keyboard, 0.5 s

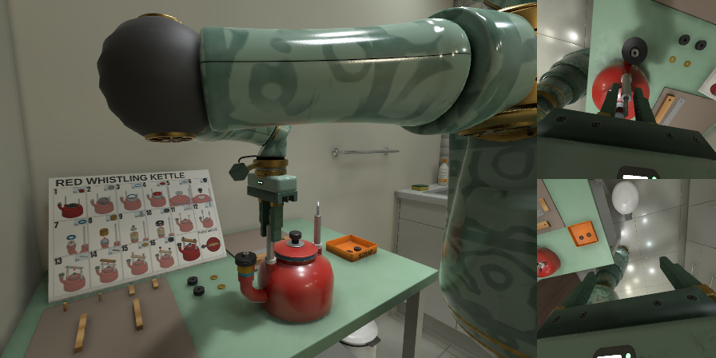R 499 -66 825, -2 100 2, 84 1 54, 110. L 4 176 480, 0 100 -1, -57 1 82, 26. Base. Camera 345, 0 13 99, 100 0 0

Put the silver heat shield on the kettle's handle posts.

L> a1 r81 w18
